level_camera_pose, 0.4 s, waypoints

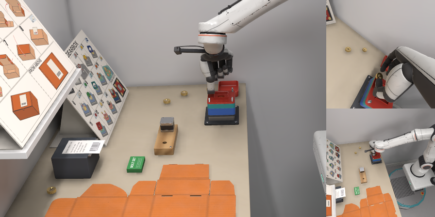R 98 792 1719, 2 100 4, 9 -4 100, 14, tips 25 42 155, 25 91 156, 9 62 105, -14 57 93, -31 56 83. Base. Camera 1677, -4 44 90, 100 9 0
R524698680502600504509496600014t500500500i500500500m500500500r500500500l500500500 B500500500

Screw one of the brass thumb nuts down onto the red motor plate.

R524698680498600504459496591010t500502500i500495500l501499501
